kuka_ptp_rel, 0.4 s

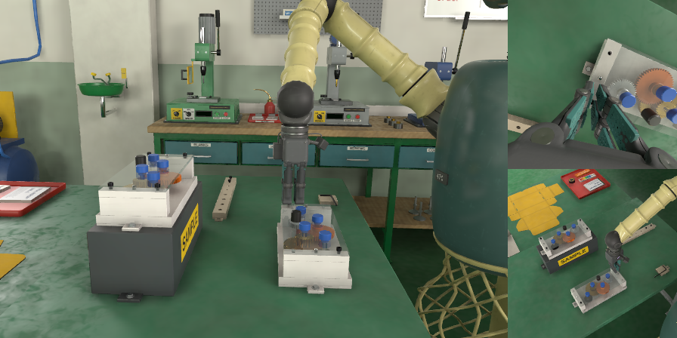R joints 134 20 51 120 122 56 78, 576 16 944, -1 0 -100, 5 100 0, 8. Torso joints 552. Base. Camera 761 1029 1271, -9 -97 -25, -100 8 2

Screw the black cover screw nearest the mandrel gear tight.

PTP_REL {A1 6.27, A2 -6.72, A3 -7.35, A4 -1.06, A5 9.58, A6 -7.00, A7 41.41}
GRIP(0.0)
